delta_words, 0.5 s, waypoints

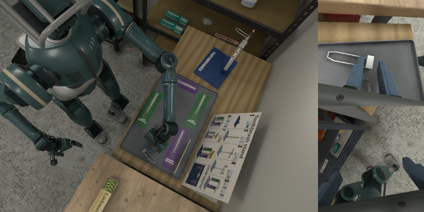R -402 1247 187, 33 94 -1, -88 30 -38, 110. L 11 1103 175, -49 82 -30, -69 -15 71, 25. Base. Camera 2002, 6 94 35, 100 -7 0

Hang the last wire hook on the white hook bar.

R right 0 L left 1 down 14 tipaway 0
